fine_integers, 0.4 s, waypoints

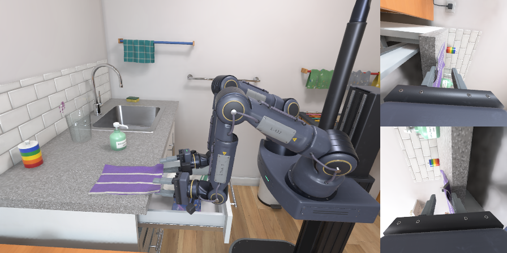R 606 8 938, 98 18 -10, -10 0 -99, 39. L 606 145 937, 98 -17 -10, 11 0 99, 40. Base. Camera 477 779 1451, 2 -92 -39, -100 -4 3
60552,794,93773,-13548,11524,-10134,3901,60607,14516,93708,13546,11629,10272,3975,0,0,0

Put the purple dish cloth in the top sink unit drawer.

61755,874,94021,-13562,11533,-10127,3452,61771,14525,93965,13541,11616,10275,3378,-2,-4,0
